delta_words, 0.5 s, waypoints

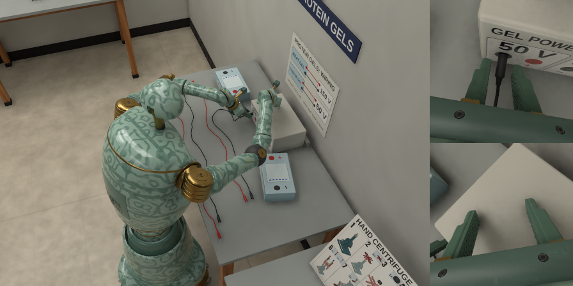R 260 1369 1418, 19 75 63, 96 0 -29, 59. L 154 1446 1421, 61 76 21, 31 1 -95, 27. Base. Camera 1495, -1 76 65, 100 1 0

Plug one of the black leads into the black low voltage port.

R right 2 away 1 tipnear 1 open 1 L left 40 up 63 away 3 ccw 3 open 35 B500500500
